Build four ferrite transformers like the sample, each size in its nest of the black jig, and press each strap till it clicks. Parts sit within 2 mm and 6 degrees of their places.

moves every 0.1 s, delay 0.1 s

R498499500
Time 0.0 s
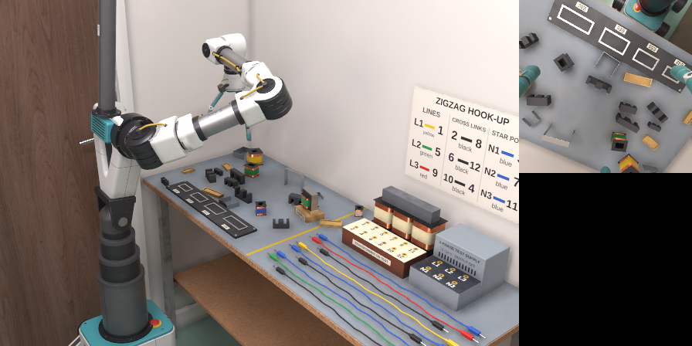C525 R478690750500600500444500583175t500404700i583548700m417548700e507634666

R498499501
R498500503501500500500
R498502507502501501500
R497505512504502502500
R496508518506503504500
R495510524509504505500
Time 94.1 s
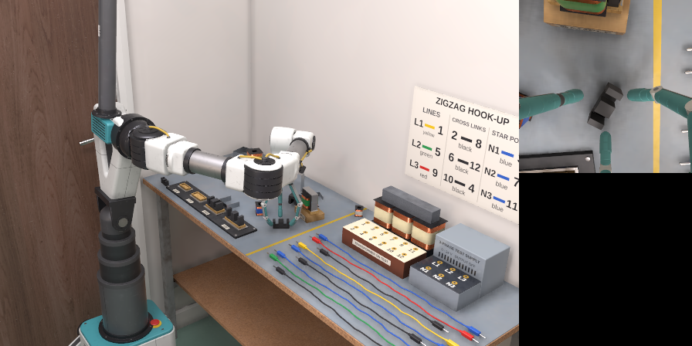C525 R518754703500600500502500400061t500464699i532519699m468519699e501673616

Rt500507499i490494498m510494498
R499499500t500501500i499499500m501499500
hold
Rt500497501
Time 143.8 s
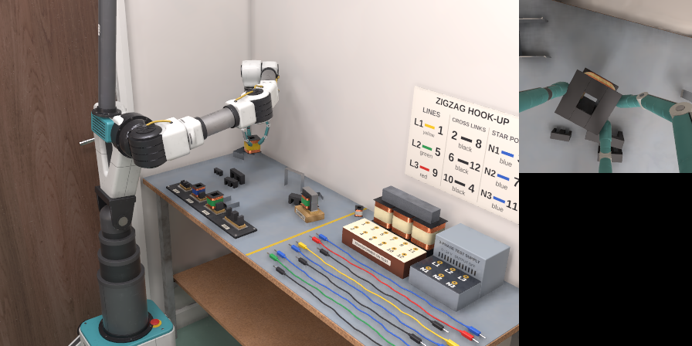C525 R495726812504600505536503407052t500444699i518510699m482510700e498658719

R492494431496495502500e526495446
R491496430496494502500
R491497429496494502500
R491498429496494502500
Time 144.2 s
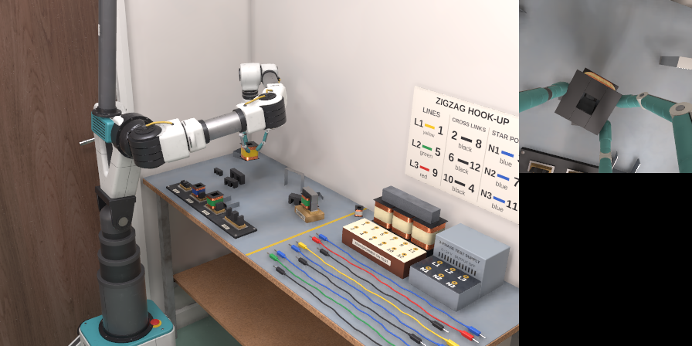C525 R493724789503600502541500409052t500444699i518510699m482510700e507656700

R491498429496494502500
R491498429496494502500
R492498429496494502500
R492498429496494502500
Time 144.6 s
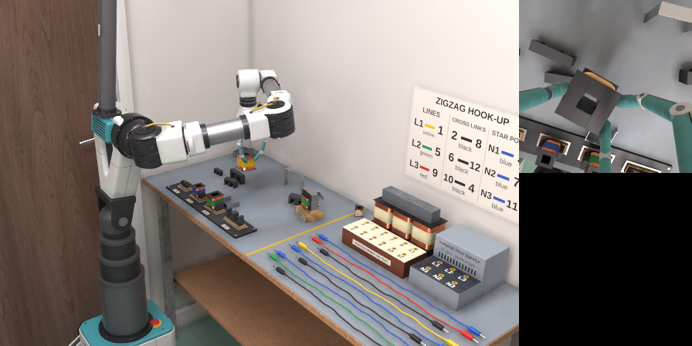C525 R491725765501600498547498412052t500444699i518510699m482510700e512656681

R492497429496494502500
R491498429496494502500e499504438
R491498431496494502500e496504438
R491499433496495501500e493504438
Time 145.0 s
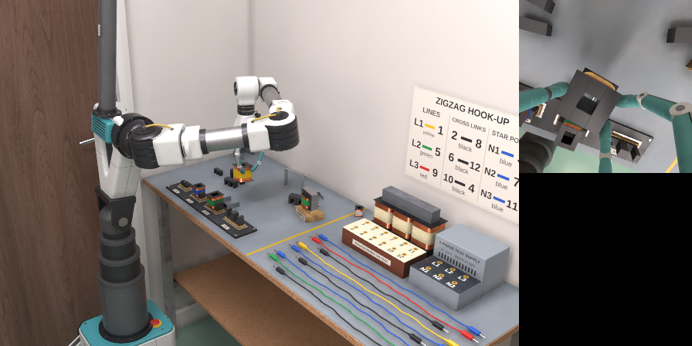C525 R488725741500600494553495416052t500444699i518510699m482510700e514658661

R492500436497496501500e490507438
R492502439498497501500e486507439
R493504444498497502500
R493506449
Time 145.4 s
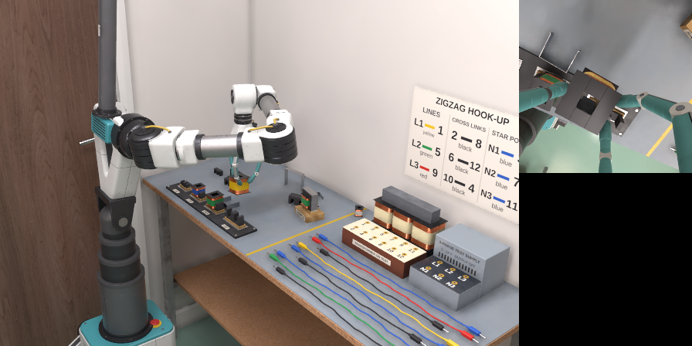C525 R486726719499600491558493419052t500444699i518510699m482510700e511659641

R494510462498498501500
R496512475
R497509488
hold
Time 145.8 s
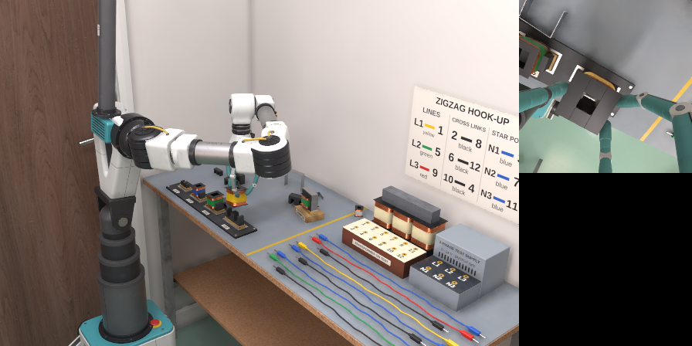C525 R485729705498599490560493420052t500444699i518510699m482510700e506662627

R498500499
hold
hold
hold
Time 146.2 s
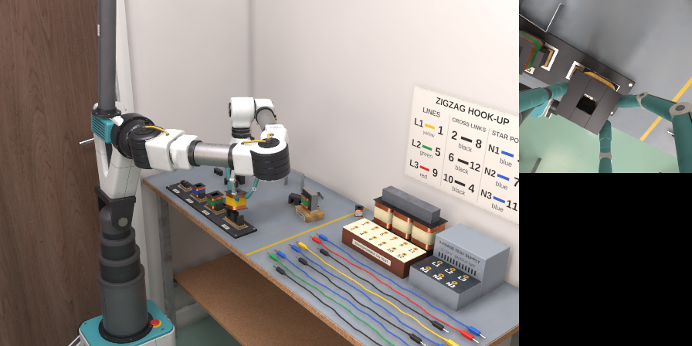C525 R484731704498599489560492420052t500443699i518510699m482510700e506663626

R499500501500500501500
R499502501
R499504501500501502500
R498505501
R498504500
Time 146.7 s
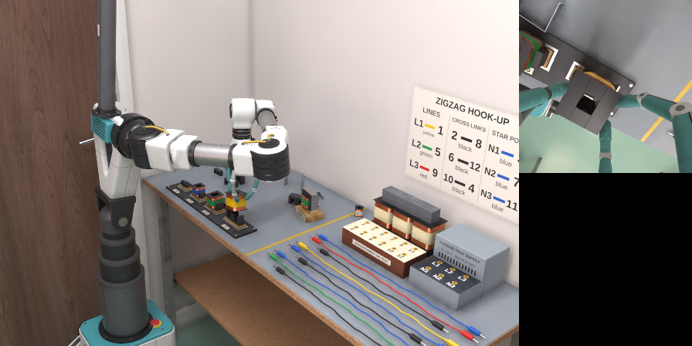C525 R484732704497599489560493420052t500443699i518510699m482510700e506664626

R498502500
R499501500500500500500
R499500501
R498499502
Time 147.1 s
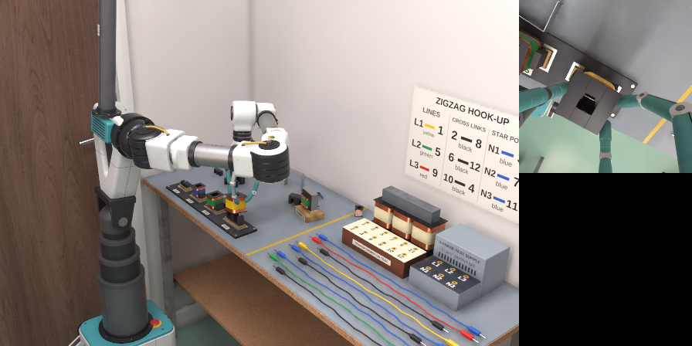C525 R484734704496599489559493420052t500443699i518510699m482510700e506665626

hold
R497498502
R497498502
hold
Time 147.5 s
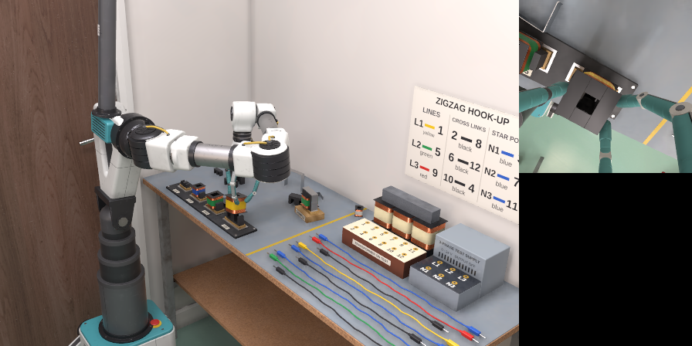C525 R484734704496599488559493420052t500443699i518510699m482510700e506665626

R497498501
R497498500
hold
R497498499
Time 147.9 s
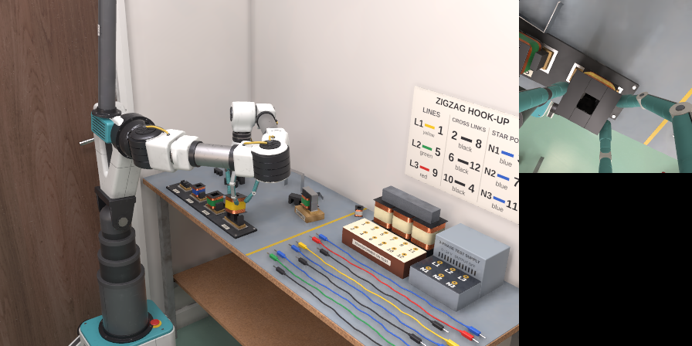C525 R484735704496599488559493420052t500444699i518510699m482510700e506665627

R497498499501500500500
R496499496506500499500
R496500493511500498500
R496502489515501497500
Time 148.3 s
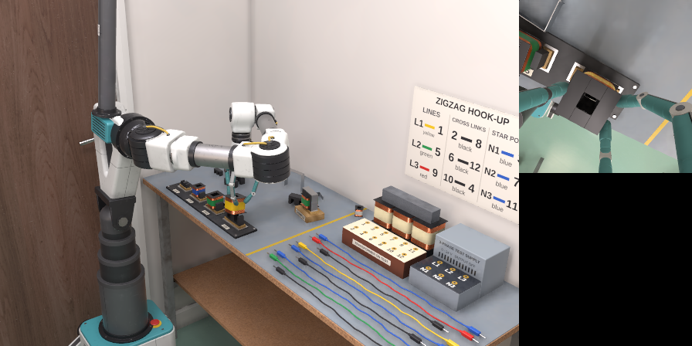C525 R483735704497599490559494420052t500444699i518510699m482510700e506665625

R496503489516501497500
R497506492512501498500
R499508496
R500510499
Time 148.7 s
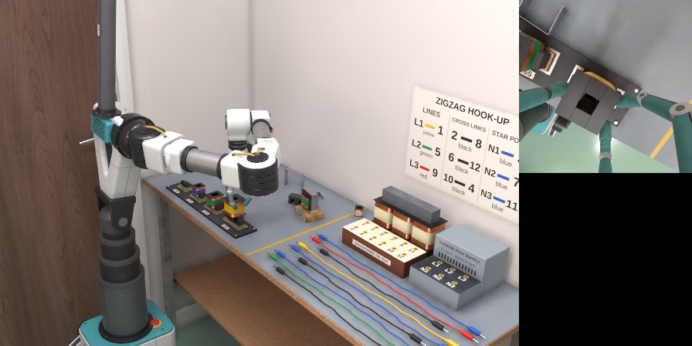C525 R483737701500600507559505419052t500444699i518510699m482510700e496668609

R500510501
R499508501
R499507500
R499504500
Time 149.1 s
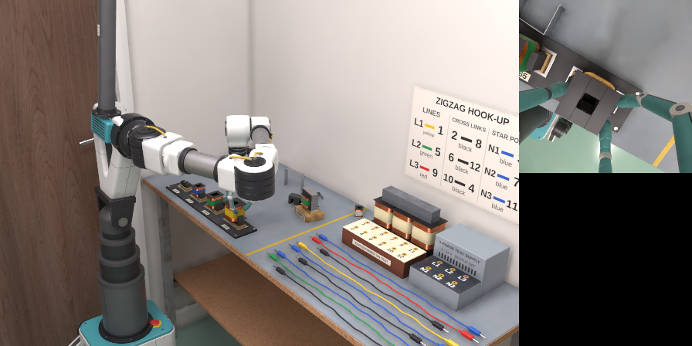C525 R483741701500600508558506419052t500444699i518510699m482510700e496669608

hold
hold
hold
R498498501t500506500i499500500m501500500
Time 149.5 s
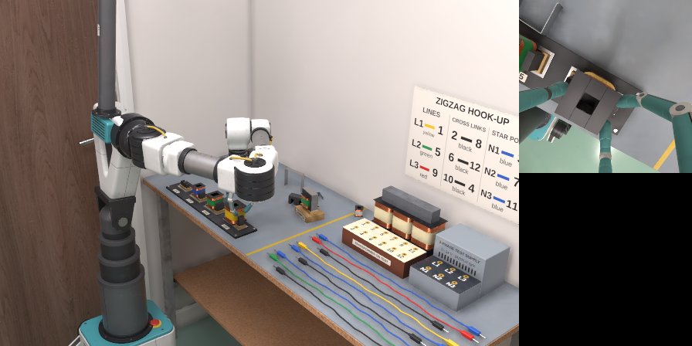C525 R483743701500600508558506419053t500443699i518511699m482511700e496670608

Rt500502500i499500500m501500500
R498497501t500499500i501500500m500499500
R498495500m499499500
R499488500t500498500i502499500m498500500
R498481501500499500500t500498500i503500500m497500500
R498475509499494499500t500495500i507503500m493503500
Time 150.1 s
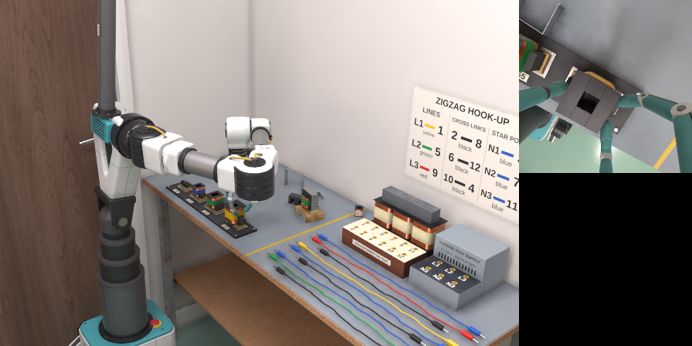C525 R483741701500600508558506419056t500441699i519511700m481512700e496669608

R496473519499488499500t500490500i516509499m485508499e514489520
R495478533499481498500t500486500i523514500m478513499e522487536
R494484545499475498500t500485500i526516500m473515499e528488550
R492489554499470498500t500492500e529488562
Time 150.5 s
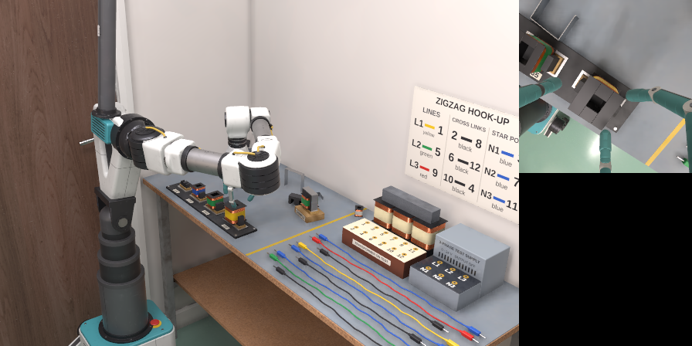C525 R483734706500600507567505426089t500430699i536520700m465520700e500666615

R491494560498466498500t500499500
R491495565498464498500t500503500m498502500
R490497568499462498500t500504500i501500500
R490498570499461498500t500504500
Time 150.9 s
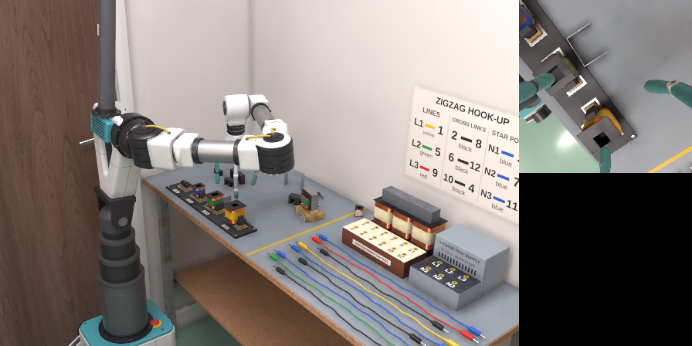C525 R481731725500600505589502455120t500423699i553531700m446531699e510662638

R491499572499460498500t500504500e509497576
R490499572499460498500t500504500e503496576
R490500571499461498500t500504500
R490502569499462498500t500504500
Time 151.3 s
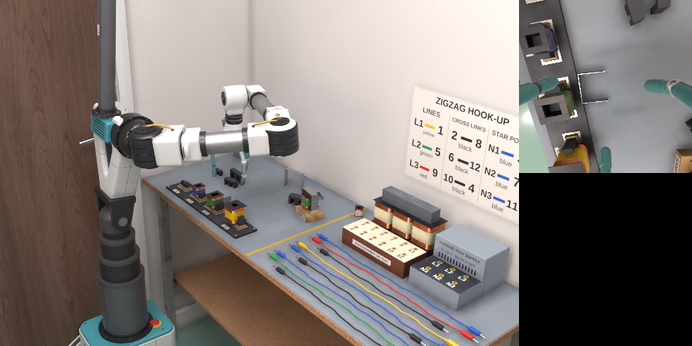C525 R478731748500600503600500498117t500429699i553531700m446531699e514661665

R491506565500463499500t500504500
R492511561500465499500t500504500
R492515556500467499500t500504500
R493522547500469499500t500504500
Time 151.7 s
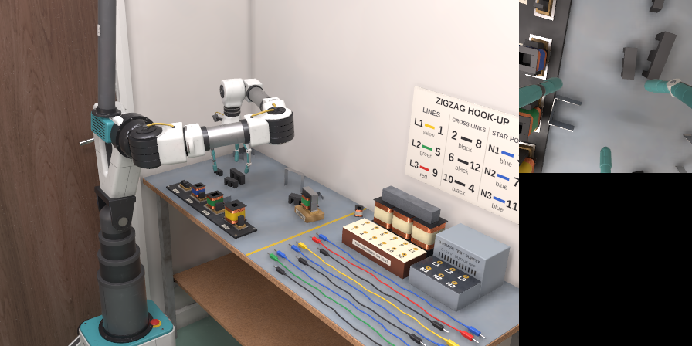C525 R476733770500600501592500540114t500434699i553531700m447531699e512662688

R494527538500472499500
R496529525500478500500
R498525514500484500500
R498517506500491500500
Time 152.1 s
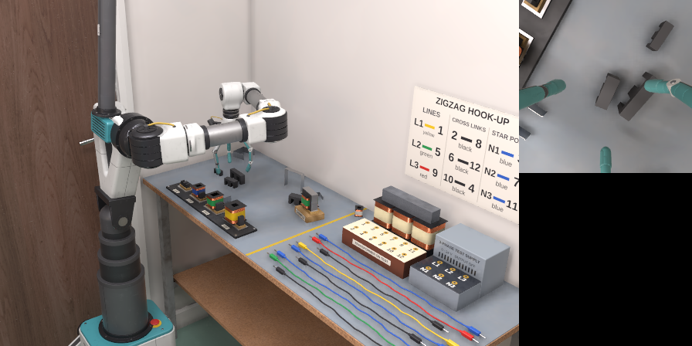C525 R474741783500600500574500567111t500438699i553531700m447531699e508667701

hold
hold
hold
hold
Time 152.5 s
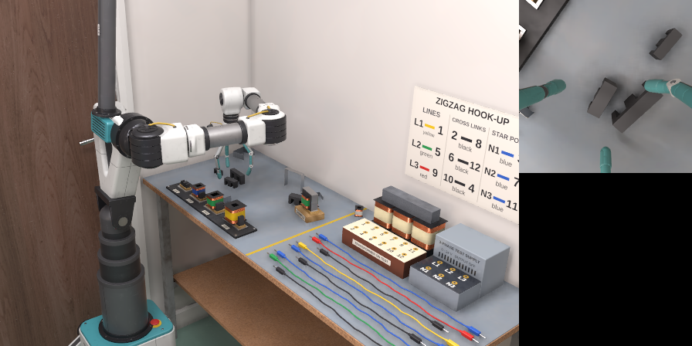C525 R474746785500600500568500573111t500438699i553531700m447531699e507669702

hold
hold
R499499500
R500500500
hold
hold
R499499500
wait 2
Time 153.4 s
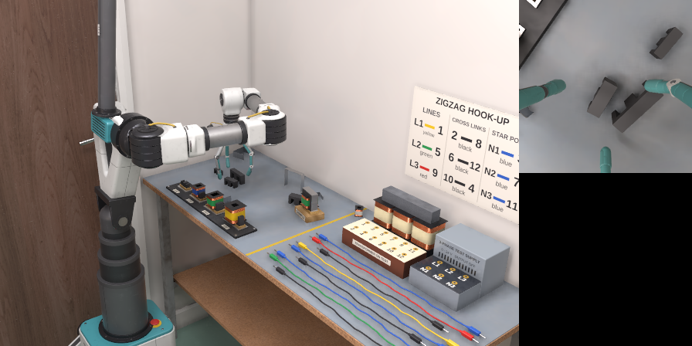C525 R474746785500600500569500573111t500438699i553531700m447531699e508669702

R498507499500499499500t500506500i495497500m505497500
R498515499t500512500i491495500m510494500
R498521499t500512500i490494500m511494500
R498520500t500512500i490494500m511494500
R498514500t500512500i490494500m510494500
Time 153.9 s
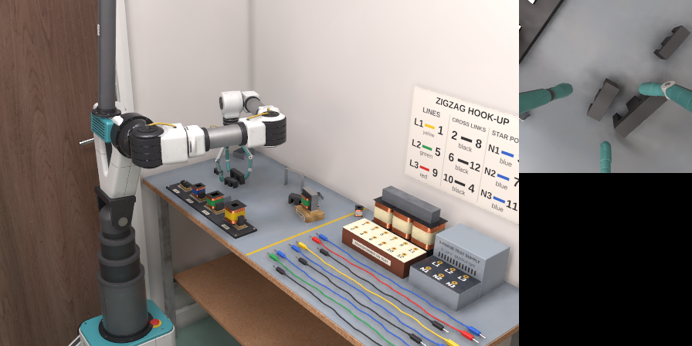C525 R474750785500600500568500573090t500449699i545526700m456526699e508671702

Rt500512500i490494500m510494500
Rt500512500i490494500m510494500
Rt500510500i490494500m510494500
Rt500504499i494497499m505497499
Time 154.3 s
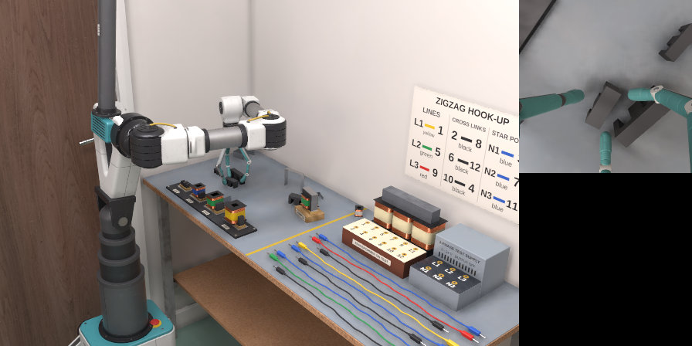C525 R474754784500600500568499573055t500467699i530517700m470517699e507673702

Rt500501500i499499500m501499500
Rt500503502i495497501m504498501
Rt500503502i496498501m503498501
Rt500504501i495497500m504497501
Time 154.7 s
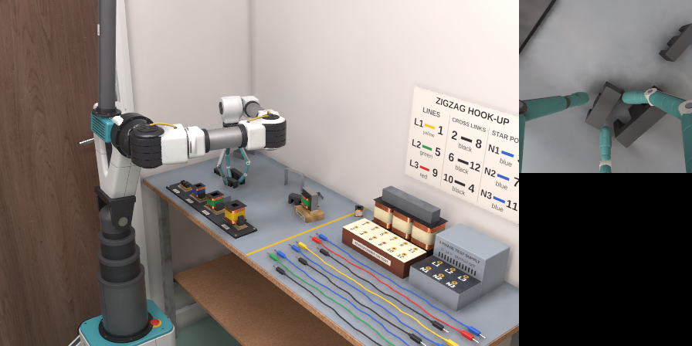C525 R474754784500600500568499573047t500471700i526515700m474515699e507673702

Rt500506500i494497500m505497500
Rt500507499i495497499m506497499
Rt500507499i496498499m504498499
Rt500506499
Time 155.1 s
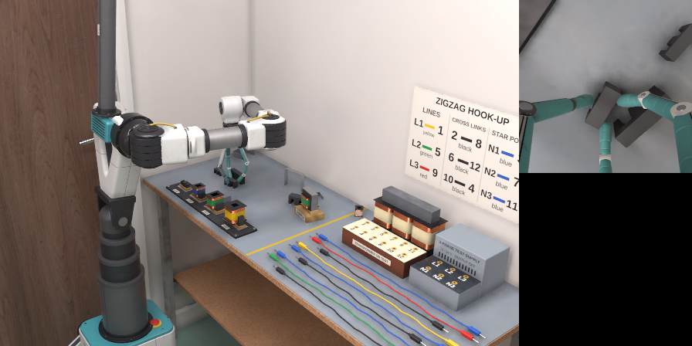C525 R474754784500600500568499573031t500478701i519511700m481511700e507673702

Rt500506499i498499500m502498500
Rt500506499i498497500m503497500
Rt500507499i498495500m503495500
Ri497494499m504494499
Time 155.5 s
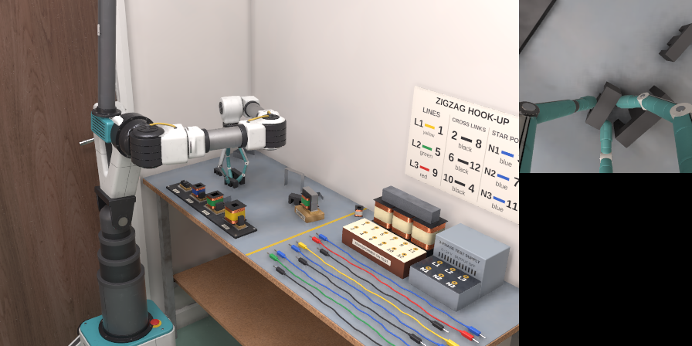C525 R474754784500600500568499573028t500481700i518512700m482511700e507673702

Rt500508498i497493498m504493498
Rt500509497i498493498m503493498
hold
hold
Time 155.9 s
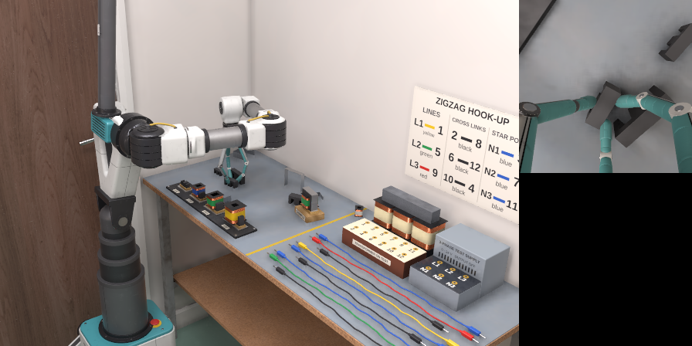C525 R474754784500600500568499573027t500481701i518510700m483511700e507673702

hold
R499498500
R499492500
R498484500
R497474499499501498500
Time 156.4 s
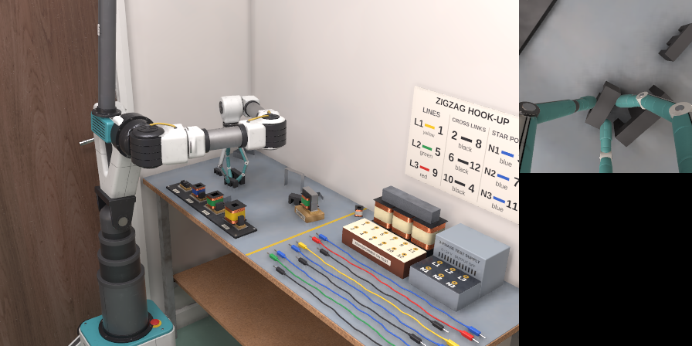C525 R474753784500600500568499573027t500481700i518510700m483511700e507673702

R495467497498502497500
R491461494498503496500
R486459490498504495500e497471503
R478461483498505493500
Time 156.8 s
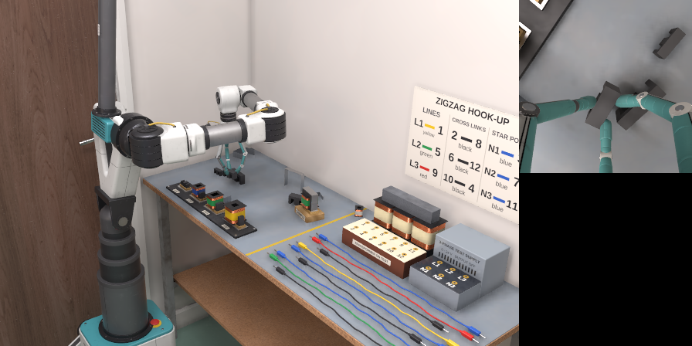C525 R473742783503600499570498572027t500481700i518510700m483511700e507668703

R471466476497506492500
R463474468497508491500
R458483463497509490500
R455491459497509490500
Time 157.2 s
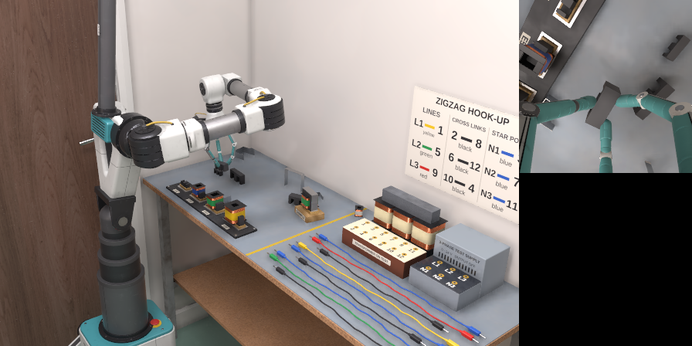C525 R464732775512599496574494567027t500481700i518510700m483511700e506658705

R454497459497508490500
R457501461498506492500
R462505465498505494500
R472508474499503496500
